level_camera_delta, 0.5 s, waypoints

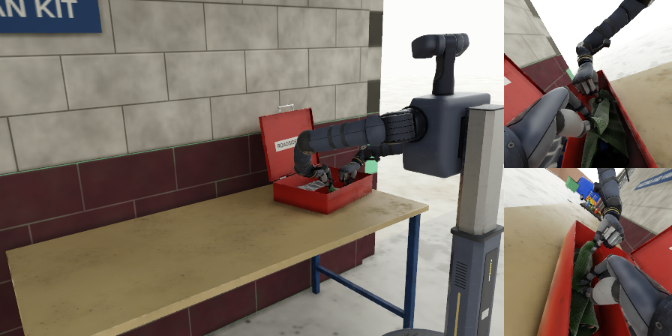R 448 636 1963, -23 95 -19, -82 -30 -49, 0, tips 14 41 125, 22 55 126, 7 45 63, -10 43 56, -22 42 51. L 356 602 1890, 43 88 18, -52 41 -74, 0, tips 15 -39 125, 17 -54 126, 6 -45 63, -10 -43 56, -22 -42 51. Base. Camera 697, -1 25 97, 100 4 0

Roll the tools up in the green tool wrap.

R500500500500500500501t502519493i497481492m500500500r500500500l500500500 L491508508502495505500t502479492i504521491m500500500r500500500l500500500 B500500500
